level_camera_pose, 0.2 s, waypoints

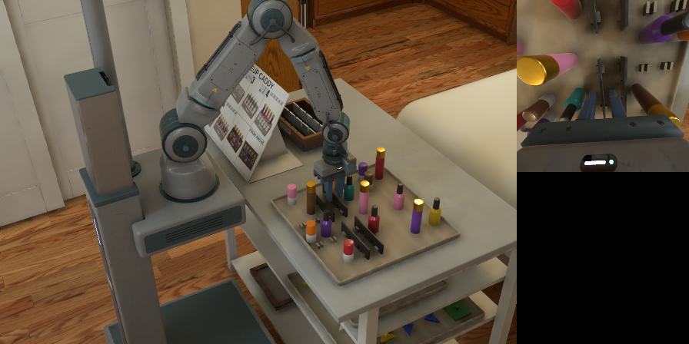R 156 1115 1412, 0 100 0, -90 0 -44, 24. Camera 1161, -3 59 81, 100 5 0
R539779603500600500410500456024

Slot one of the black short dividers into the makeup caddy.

R539779603500600500410500456000
